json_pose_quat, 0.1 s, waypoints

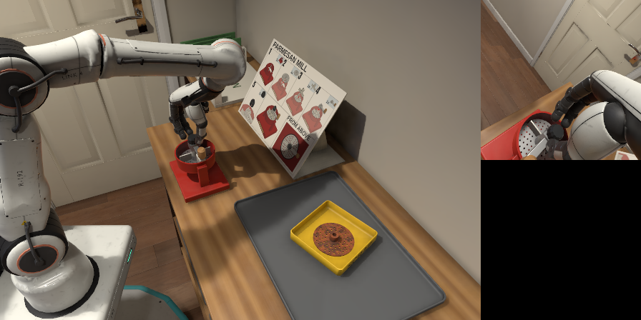R 350 367 169, -1 0 -100, -75 66 1, 31, tips 21 40 176, 34 93 178, 9 93 178, -14 57 94, -31 55 85. Camera 528 -448 786, -4 75 -66, 100 2 -4
{"arm": {"position": [0.350, 0.367, 0.169], "rotation": [0.004, 0.410, -0.912, -0.002], "gripper": 0.031, "thumb": [0.021, 0.040, 0.176], "index": [0.034, 0.093, 0.178], "middle": [0.009, 0.093, 0.178], "ring": [-0.014, 0.057, 0.094], "little": [-0.031, 0.055, 0.085]}}

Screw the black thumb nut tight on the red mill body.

{"arm": {"rotation": [0.005, 0.403, -0.915, -0.002], "gripper": 0.021, "thumb": [0.021, 0.044, 0.176], "index": [0.034, 0.086, 0.178], "middle": [0.009, 0.089, 0.178], "ring": [-0.014, 0.057, 0.093], "little": [-0.030, 0.055, 0.085]}}
